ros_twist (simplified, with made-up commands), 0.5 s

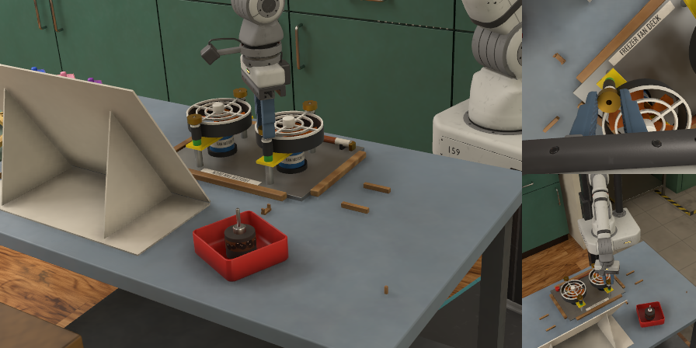R 591 -135 117, 1 0 -100, -44 -90 -1, 25. Base. Camera 1481 894 699, -58 -68 -44, -74 67 -7

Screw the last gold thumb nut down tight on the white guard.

twist: {linear: {x: -0.001, y: -0.001, z: -0.012}, angular: {x: 0.00, y: 0.01, z: -0.07}}
gripper: {position: 0.000}
cmd_vel: {linear: {x: 0.000, y: 0.000}, angular: {z: 0.000}}
